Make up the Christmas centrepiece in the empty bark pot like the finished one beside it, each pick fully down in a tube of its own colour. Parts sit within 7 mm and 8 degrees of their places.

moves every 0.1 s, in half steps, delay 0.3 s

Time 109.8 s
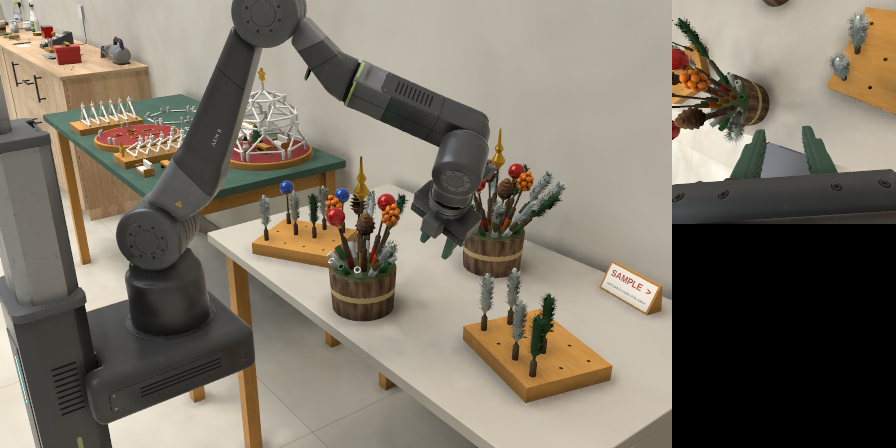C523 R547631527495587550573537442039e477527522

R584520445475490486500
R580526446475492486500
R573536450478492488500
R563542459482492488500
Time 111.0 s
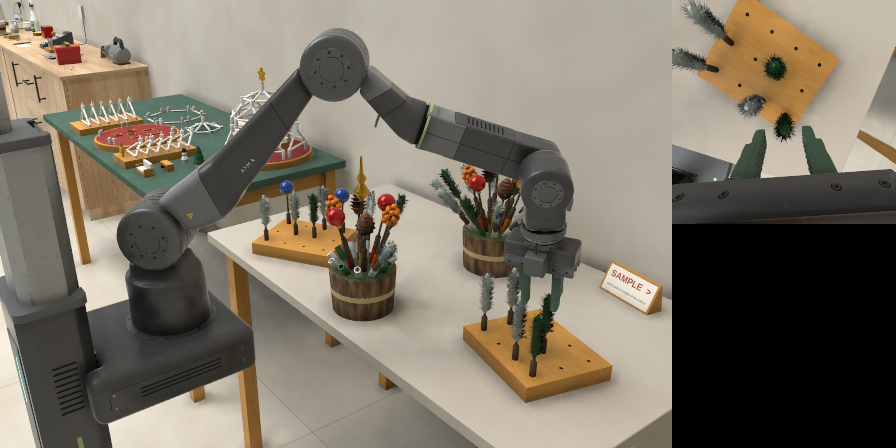C523 R583646503509598515585500447039e498546520

R498568501
R498552501500500500485
R496530501
R496514501
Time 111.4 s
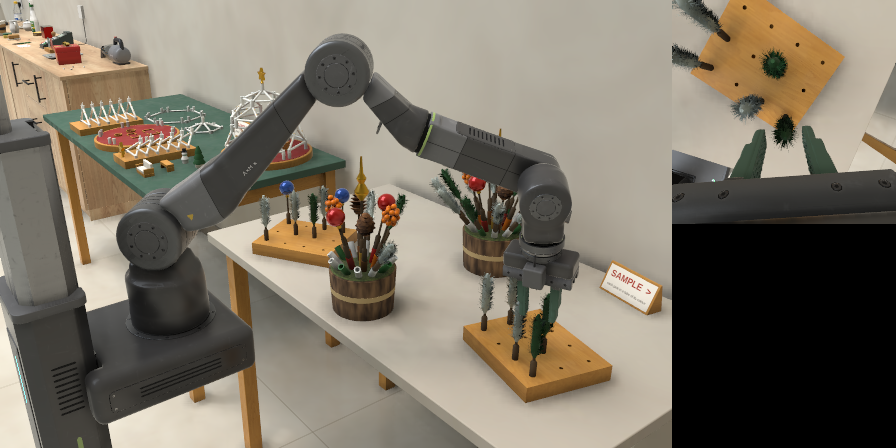C523 R583653503509599515585500447039e501549520

R498502501
hold
hold
hold
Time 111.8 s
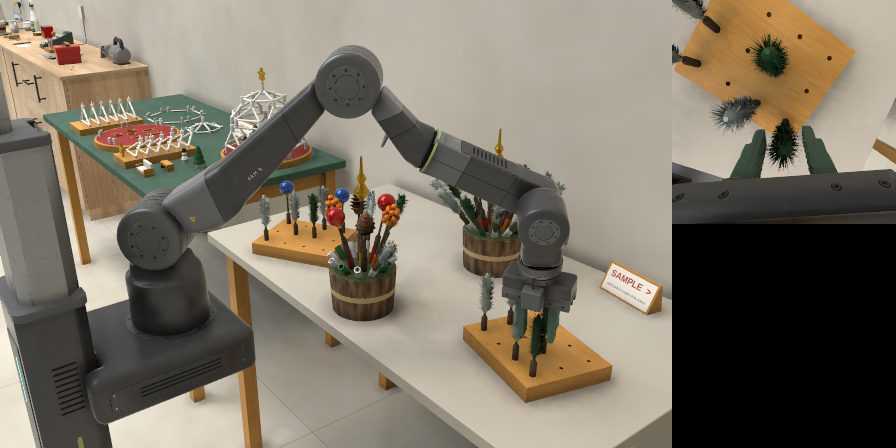C523 R583662503509599515585500447039e504552520

hold
hold
R498472501
R494444502
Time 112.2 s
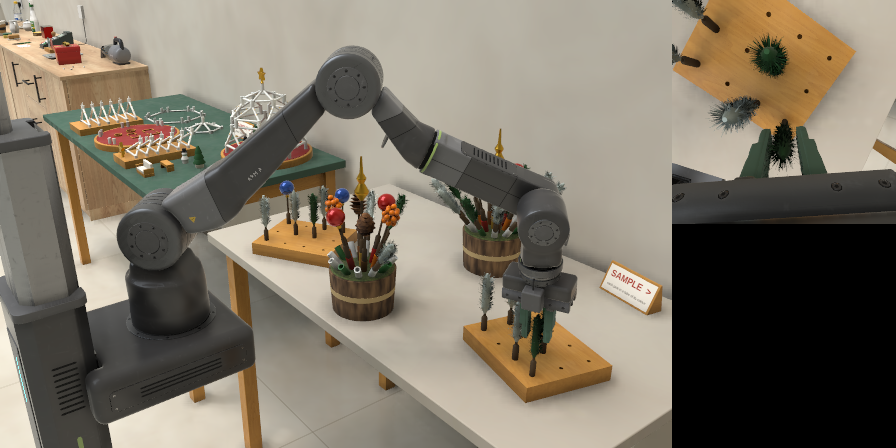C523 R583662503509599515585500447026e504552520

R473426508503502497500
R453424516507504494500
R434430523510504493500
R421444529512504492500
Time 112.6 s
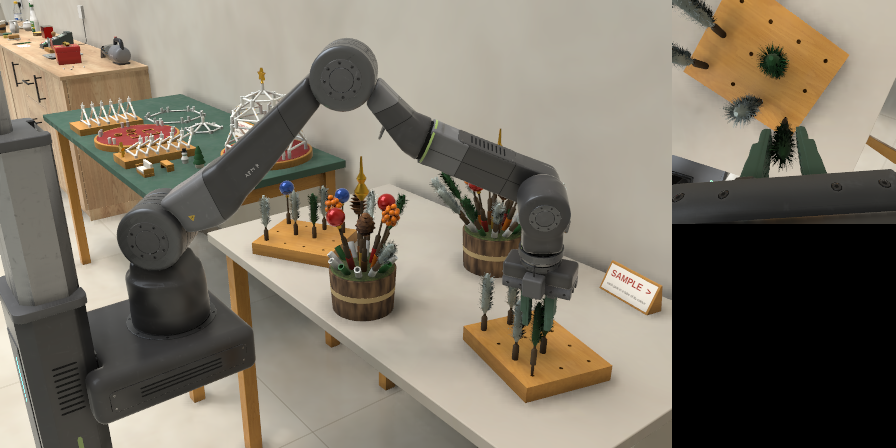C523 R582654503509598515585500447026e501549520

R415454531512506492500
R413458529514506492500
R409462530514506492500
R409466532514506492500
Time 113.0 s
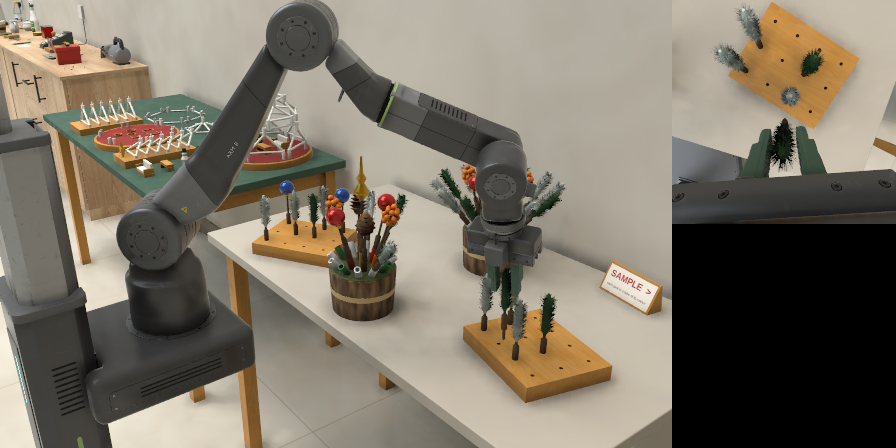C523 R567640509516596522583499444026e486534521

R410470534516506491500
R408472535516506491500
R408474535516506491500
R408476535516506491500
